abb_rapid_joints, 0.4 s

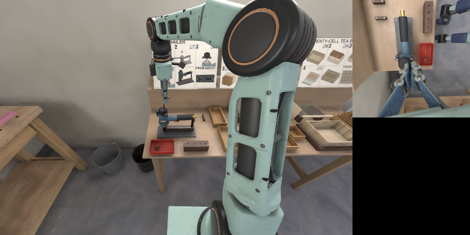R joints 3 25 38 80 -15 81 -71, 502 199 1111, -1 -1 -100, -97 -26 1, 3. Torso joints 332. Base. Camera 2 136 1472, 72 1 -70, 2 -100 0
MoveAbsJ [3.3,25.4,37.5,79.9,-15.4,80.5,-70.8], vmax, fine, tool0;
g_MoveTo 2.7;
Set_torso [332.1];
Set_base [0.0,0.0,0.0];

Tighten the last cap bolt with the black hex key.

MoveAbsJ [9.0,28.5,47.8,79.4,-21.2,81.5,-121.2], vmax, fine, tool0;
g_MoveTo 0.0;
Set_base [0.0,0.1,0.0];
